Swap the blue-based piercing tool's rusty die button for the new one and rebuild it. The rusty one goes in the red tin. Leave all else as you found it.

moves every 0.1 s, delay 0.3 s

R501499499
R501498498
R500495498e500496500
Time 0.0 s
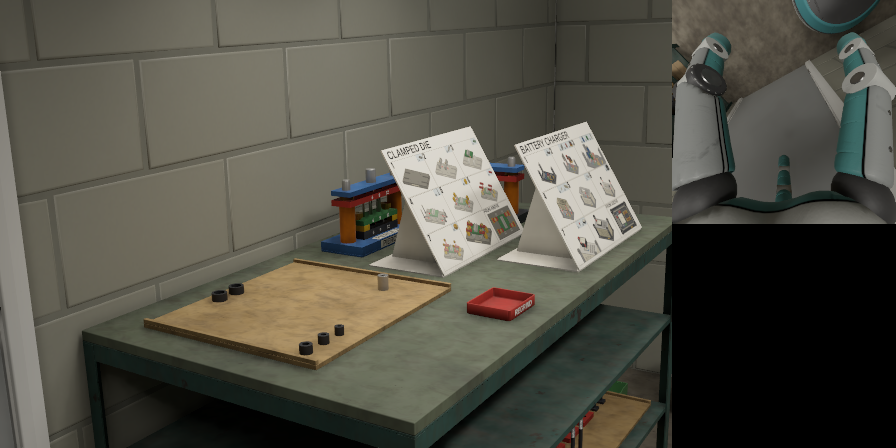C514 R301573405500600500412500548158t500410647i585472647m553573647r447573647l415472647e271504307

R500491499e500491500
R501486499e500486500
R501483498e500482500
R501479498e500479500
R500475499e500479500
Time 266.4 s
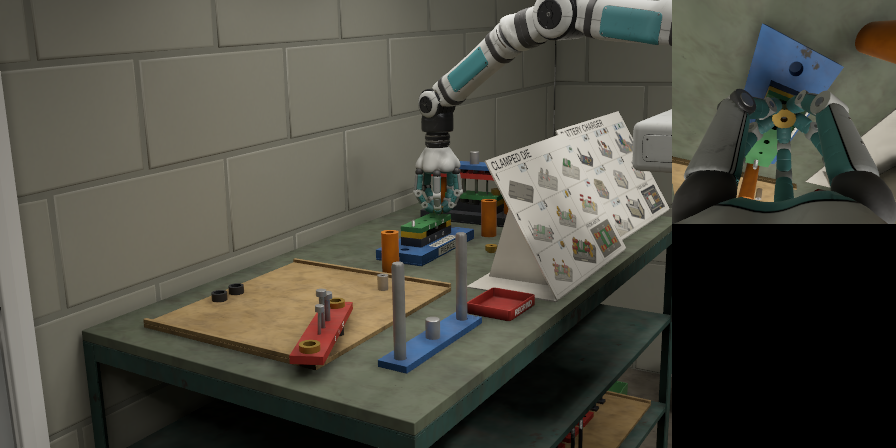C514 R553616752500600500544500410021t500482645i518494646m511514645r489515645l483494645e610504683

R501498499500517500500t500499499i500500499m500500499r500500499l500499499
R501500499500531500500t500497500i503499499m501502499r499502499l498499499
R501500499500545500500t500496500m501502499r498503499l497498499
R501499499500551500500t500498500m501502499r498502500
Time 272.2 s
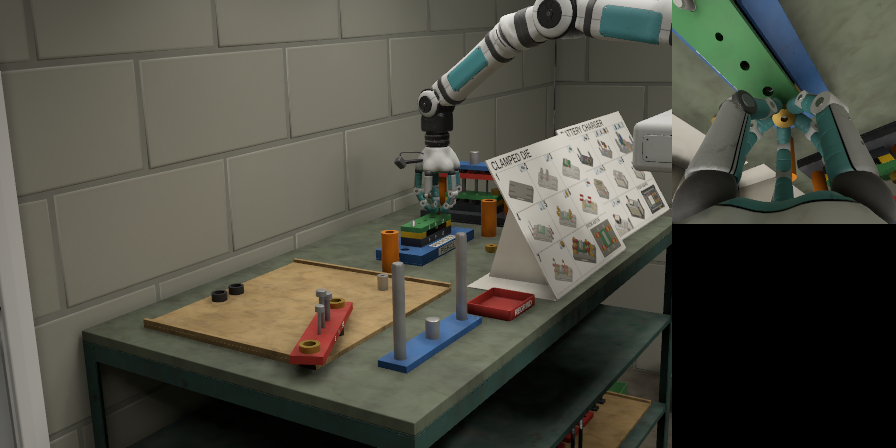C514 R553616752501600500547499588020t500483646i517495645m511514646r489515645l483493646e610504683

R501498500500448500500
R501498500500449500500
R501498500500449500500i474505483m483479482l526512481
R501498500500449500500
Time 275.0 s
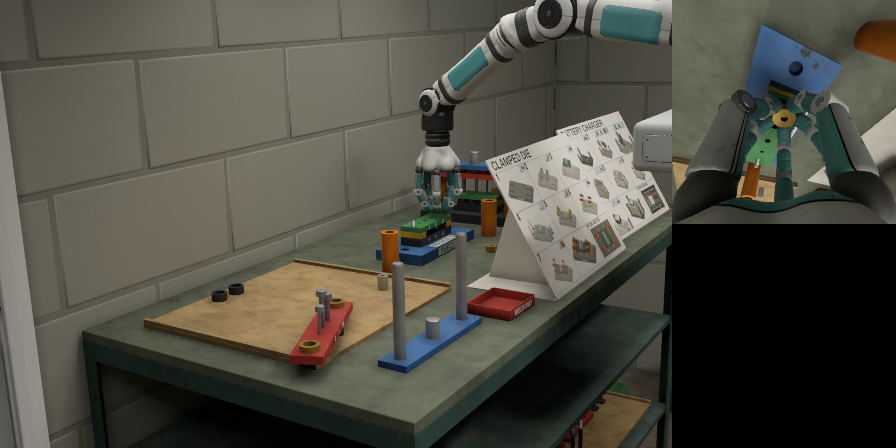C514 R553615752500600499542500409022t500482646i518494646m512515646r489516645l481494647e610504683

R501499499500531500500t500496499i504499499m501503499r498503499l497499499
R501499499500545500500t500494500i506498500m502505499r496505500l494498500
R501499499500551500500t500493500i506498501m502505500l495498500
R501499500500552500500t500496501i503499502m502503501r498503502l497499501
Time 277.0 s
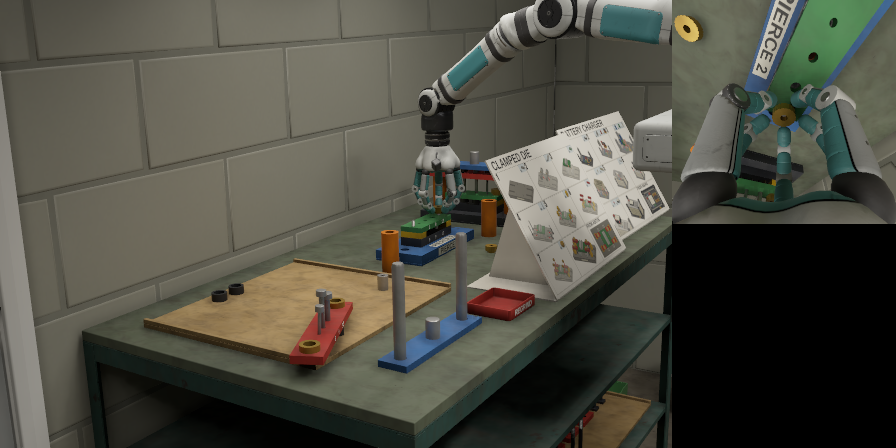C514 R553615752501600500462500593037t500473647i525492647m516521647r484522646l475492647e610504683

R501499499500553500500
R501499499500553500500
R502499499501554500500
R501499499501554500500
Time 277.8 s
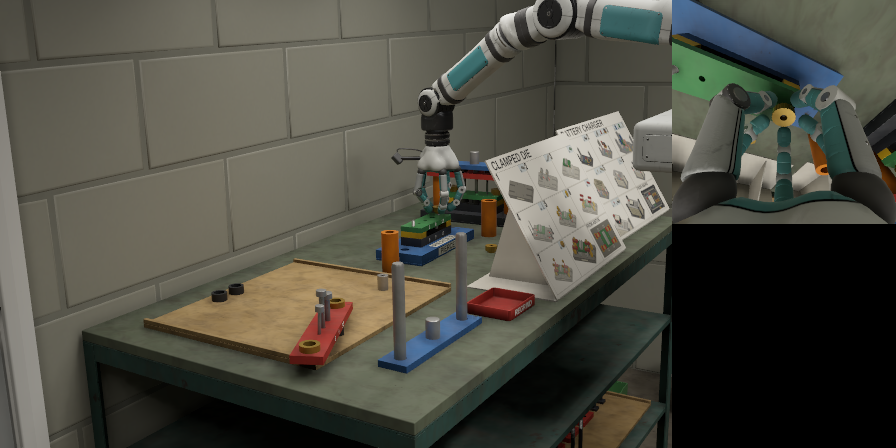C514 R553615752501600500594499534037t500473647i525492647m516521647r484522646l475492647e610504683

R501499499500543500500
R501498499500522500500
R501498499500506500500
hold
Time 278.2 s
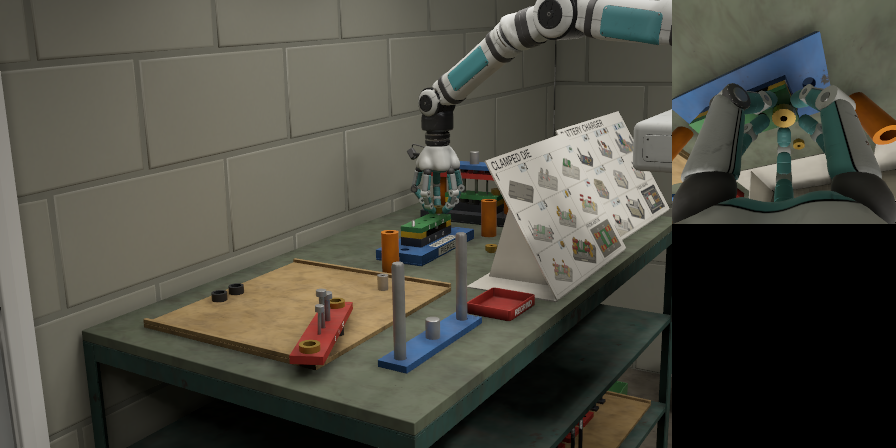C514 R553615752500600499590500456037t500473647i525492647m516521647r484522646l475492647e610504683

hold
R501499500500498500500t500503500i496501500m498498500r501498500l504501500
R501499499500496500500t500505500i495502500m497496500r503496500l505502500
R501499499500495500500t500505500i495502500m497496500l505502500
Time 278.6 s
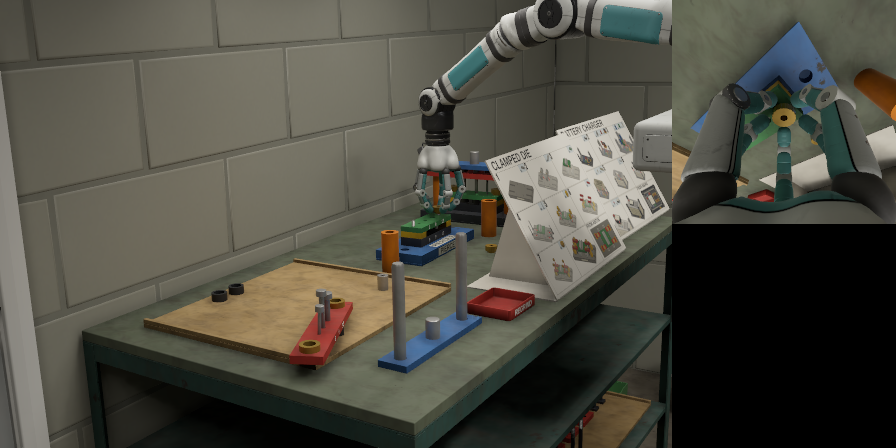C514 R553615752500600499579500439037t500473647i525492647m516521647r484522646l475492647e610504683

R501499499500495500500t500505500i494502500m497496500r503496500l506502500
R501499500500491500500t500504500m497496500r503496500
R501499499500484500500t500502499i496501498m498497499r502498499l504501498
R501500499500469500500t500507496i490503494m494491494r506492495l511504493
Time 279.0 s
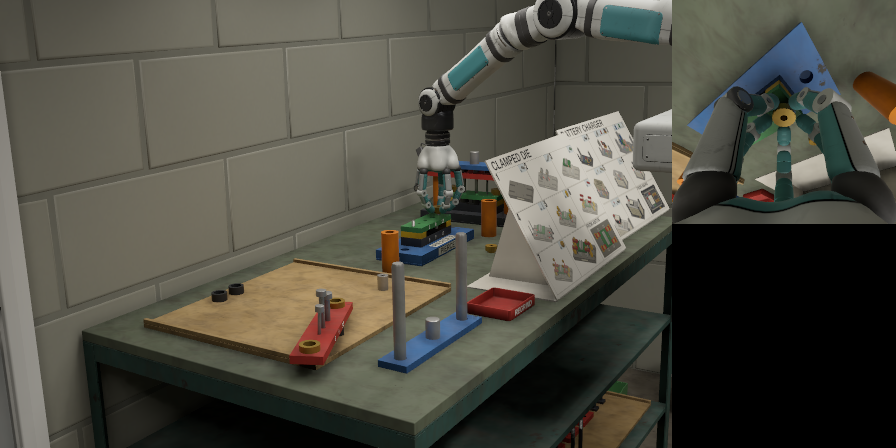C514 R553615752500600499582500443030t500478647i521493647m514519647r486519647l479493647e610504683

R501499499500455500500t500512493i483505489m490485489r510486490l518507489
R501499499500449500500t500514492i480506488m488483488r511485489l520508487
R501498499500448501500l519509488
R501498499500448501500i481505489m489484489
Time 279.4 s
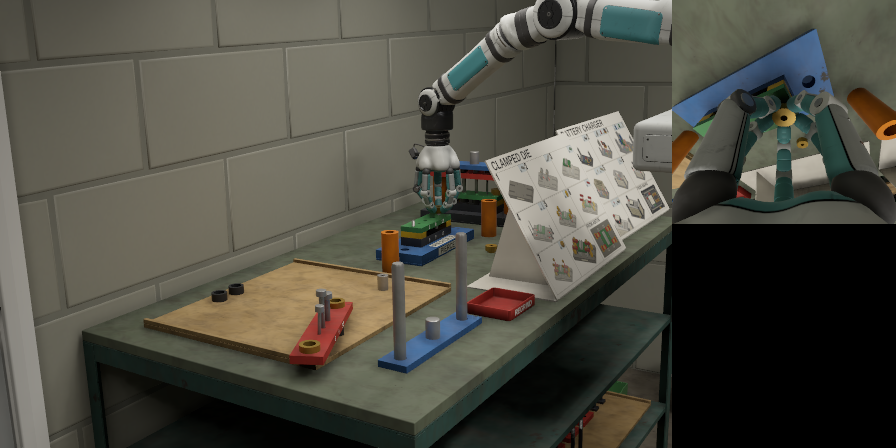C514 R553615752500600499595499468024t500481646i518495647m512517647r488516646l482493647e610504683

R501498500500449500500t500512493i481504489l518510488
R501498500500448500500
R501498500500448500500
R502498500500448500500
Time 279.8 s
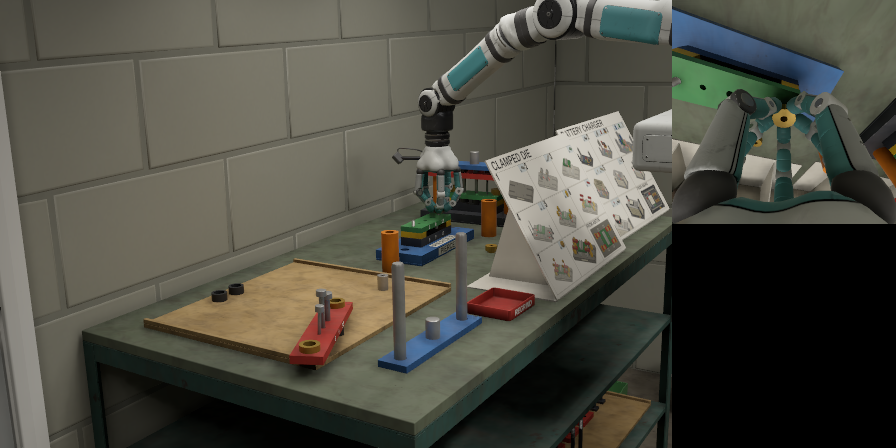C514 R553615752500600499590500543022t500482645i517496646m511516646r489515645l483493646e610504683

R501498500500448500500
R501498500500448501500
R501498500500448501500
R501498500500448500500i481503489m489483489r511486490l518511488
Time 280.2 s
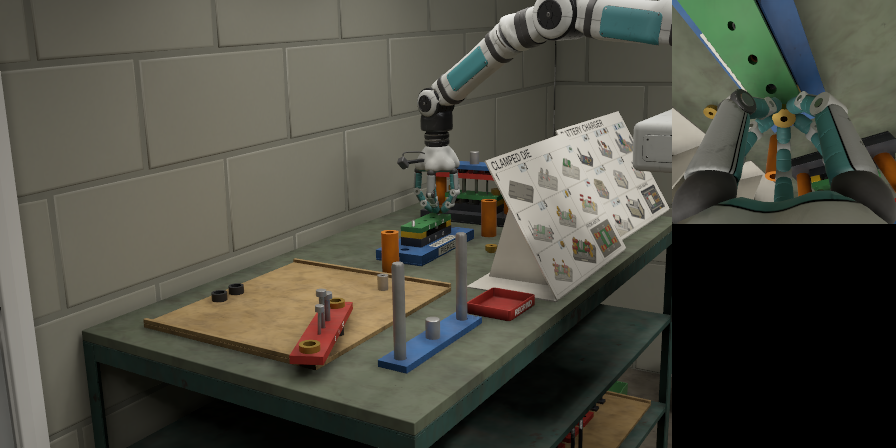C514 R553615752501600500534500594022t500482645i517495646m511516646r489515645l483493646e610504683

R501498500501448500500
R501498500501448500500
R501498500500448500500
R501498500500448500500
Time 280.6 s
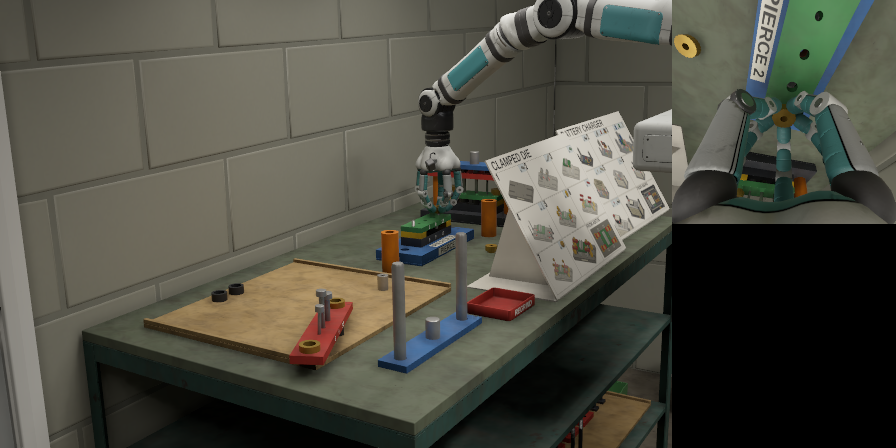C514 R553615752500600500457500590022t500482645i517495646m511516646r489515645l483493646e610504683

R501498500500449500500
R501498500500449500500
R501499500500448500500
R501499499500448500500
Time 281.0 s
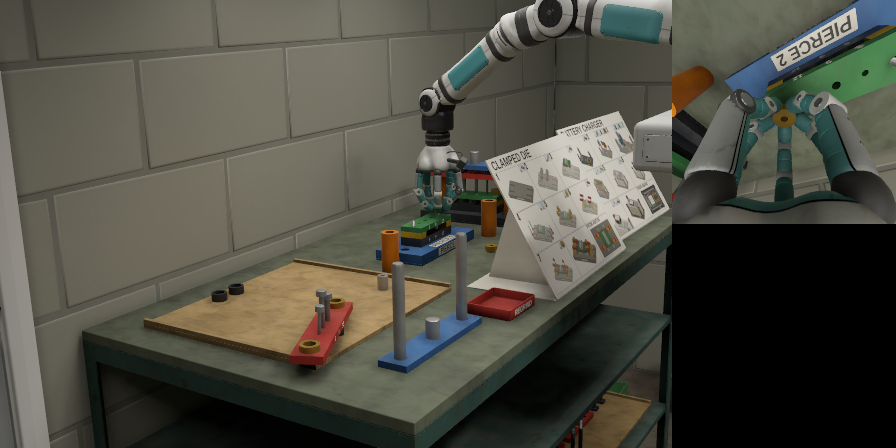C514 R553615752500600500406500534022t500482645i517494646m512515646r490516645l483494646e610503683

R501499499500448500500
R501498499500450500500m487484488r509485490
R501498499500468500500
R501497499500488500500
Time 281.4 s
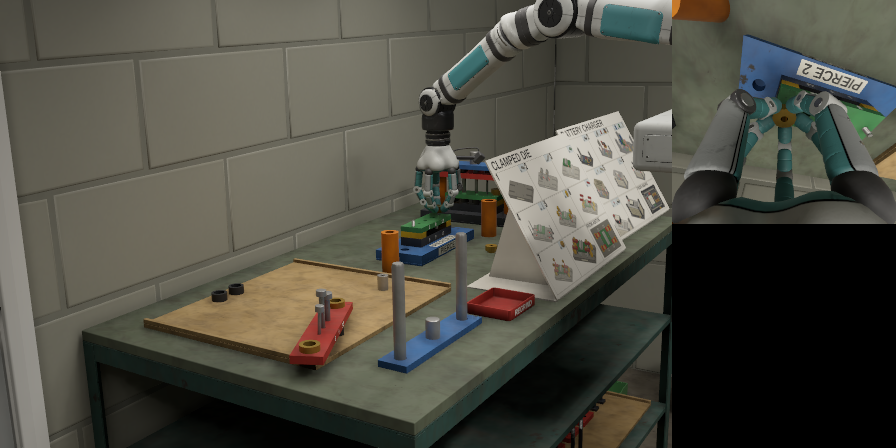C514 R553615752500600500409500458022t500482645i517494646m512515646r490516645l483494646e610503683

R501496499t500510495i484504491m489486490r507487492l516509490
R501496500l515509490
hold
hold
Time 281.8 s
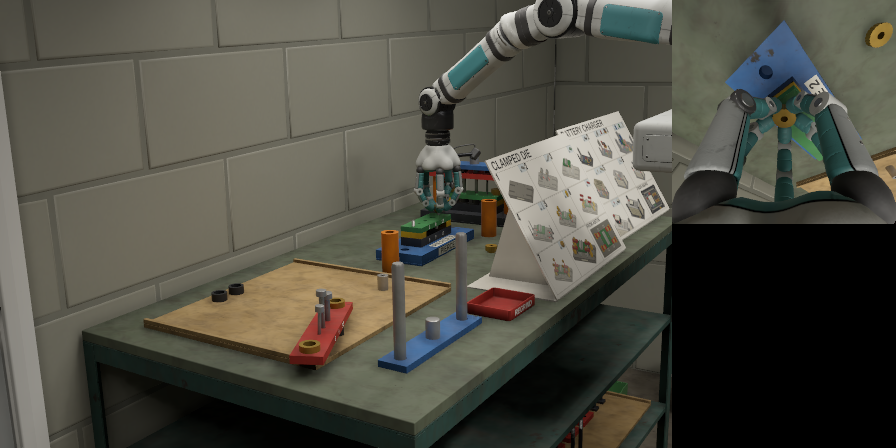C514 R553615752500600500440500420022t500482645i517494646m512516646r490516645l483494646e610503683

hold
R501491499
R502482499500503500500
R508475497500512500500
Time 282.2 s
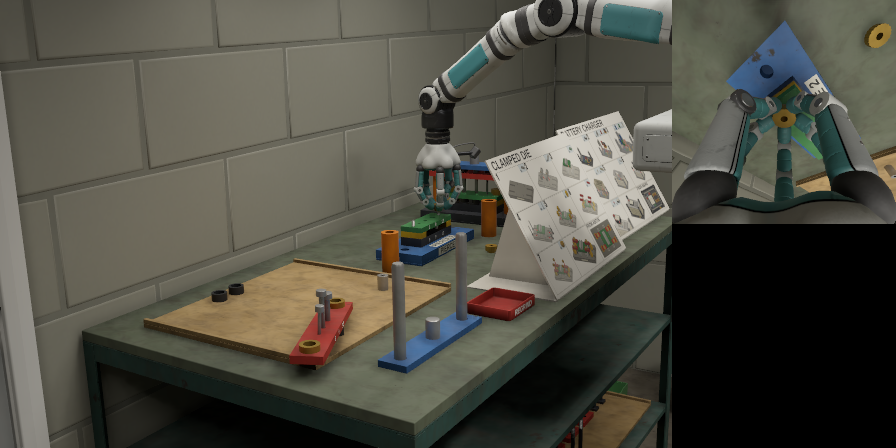C514 R553614752500600500440500420022t500482645i517495646m512516646r489516645l482494646e610503683

R517475494500522500500t500511494i482504490m488484488r508486491l517509489
R529488491500534500500t500512493i481505489m487483487r509485490l518510488
R540505488500544500500
R543515488500549500500
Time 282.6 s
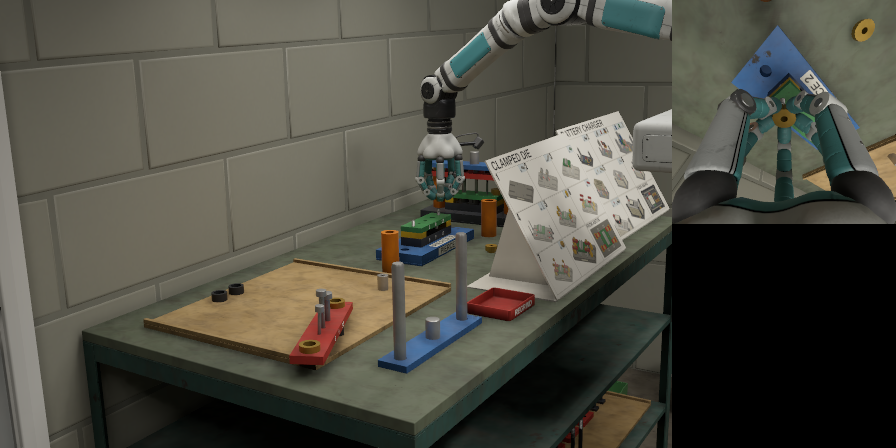C514 R555606752500600500430500428022t500482645i517495646m512516646r489516645l482494646e612497682

R541516489500550500500
R539516488500551500500
R539517488500551500500
R538521488499549500500
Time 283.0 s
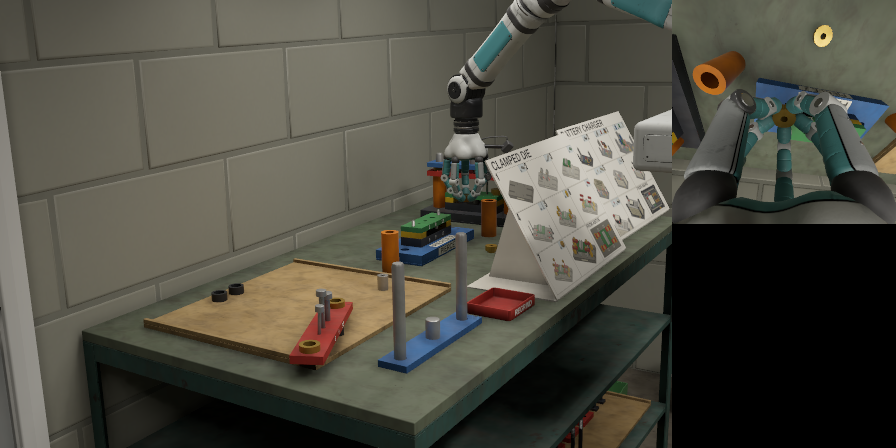C514 R572609747500600500401500487022t500482645i517495646m512515646r489515645l483494646e618484681

R535526489499545500500
R524529493500535500500
R512528496500524499500
R505522498500514499500
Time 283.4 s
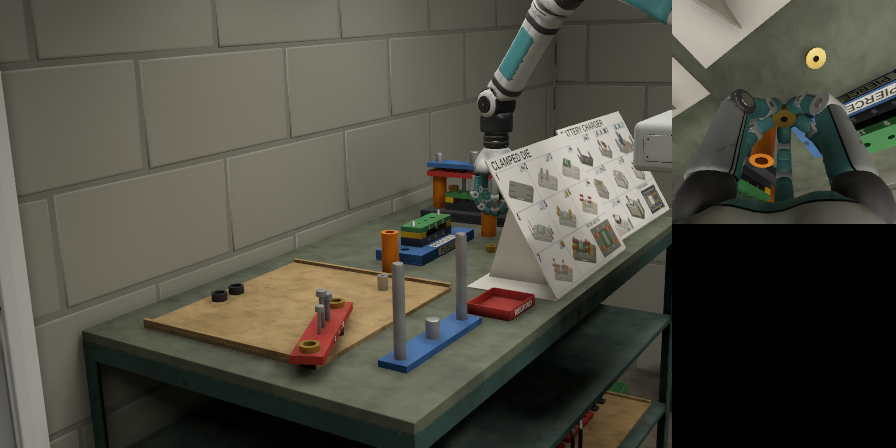C514 R588618742500600500418500558022t500482645i517495646m512515646r489515645l483494646e624480682

R502515499
R501507499
hold
R500499500500500501500
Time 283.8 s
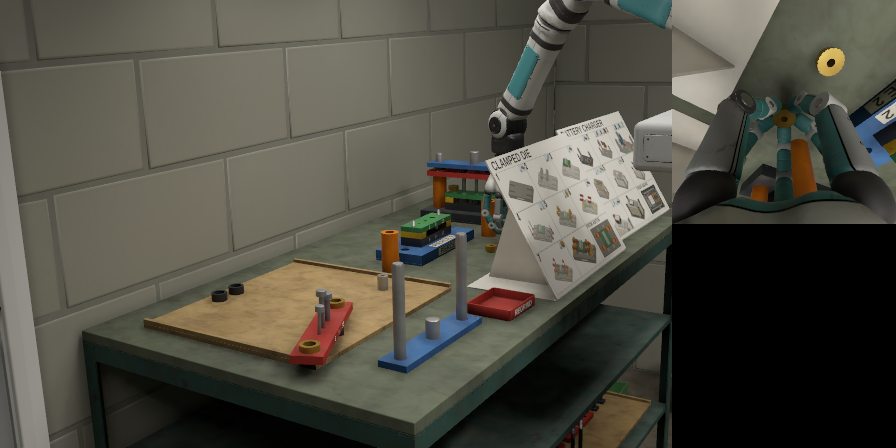C514 R593629741501600500441501581022t500482645i517495646m512515646r489515645l483494646e625486686

hold
hold
R501503499
R501507499
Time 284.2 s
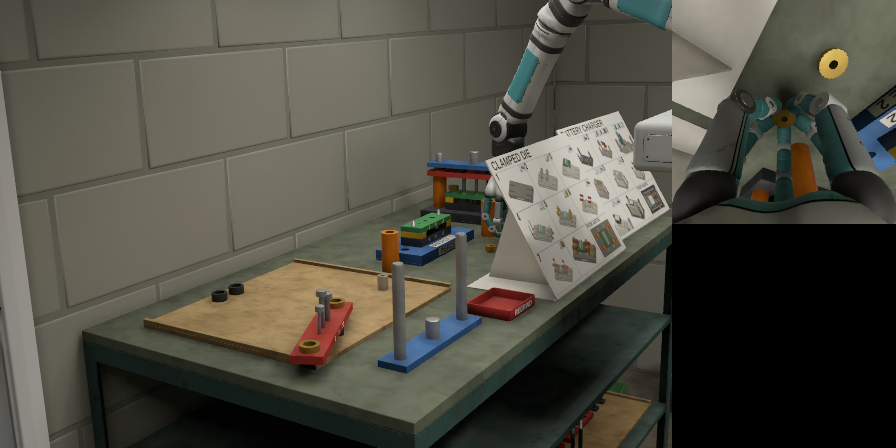C514 R593631741500600500441500581022t500482645i517495646m512515646r489515645l483494646e624487687

R501508499
R501507499
R501504499
hold
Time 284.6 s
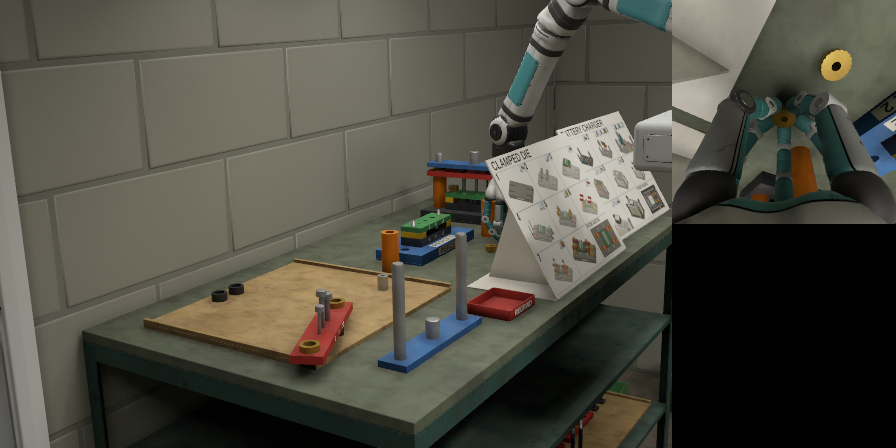C514 R593633741500600500441500581022t500482645i517495646m512515646r489515645l483494646e624489687

hold
Rt500506497i490502495m493491494r504492495l510506494
Rt500499500i499500500m500499500r500499500l501500500
Ri501500500m500501500r500501500l499500500
hold
R501501499t500500499m500500499r500501500l499500500
Rt500499500i501499500m501500500r499501500
